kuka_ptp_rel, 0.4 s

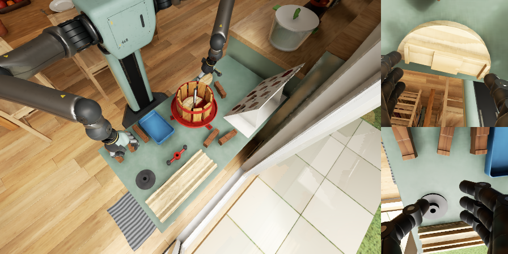R joints 124 60 -127 104 -75 18 42, 503 -367 164, 1 10 -99, 0 99 10, 40, tips 0 -30 145, 23 28 147, 0 28 147, -23 28 146. L joints 109 48 -132 118 -70 13 -111, 366 290 41, -30 4 -95, 7 -100 -7, 109, tips 0 64 145, 23 -63 147, 0 -63 147, -23 -62 147. Torso joints 657. Base. Camera 883 -359 912, -31 33 -89, 70 71 2

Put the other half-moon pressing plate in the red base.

R: PTP_REL {A1 0.23, A2 -0.01, A3 0.07, A4 0.00, A5 -0.25, A6 0.17, A7 -0.02}
R: GRIP(39.8)
L: PTP_REL {A1 -0.83, A2 -0.02, A3 0.18, A4 -0.40, A5 0.15, A6 -0.52, A7 -0.22}
L: GRIP(94.7)
L: SET_thumb({thumb_x 0.0, thumb_y 7.3, thumb_z 0.1})
L: SET_index({index_x 0.0, index_y -0.9, index_z -0.4})
L: SET_middle({middle_x 0.0, middle_y 12.9, middle_z -0.1})
L: SET_ring({ring_x 0.0, ring_y 12.9, ring_z -0.2})
SET_torso({t1 -2.1})
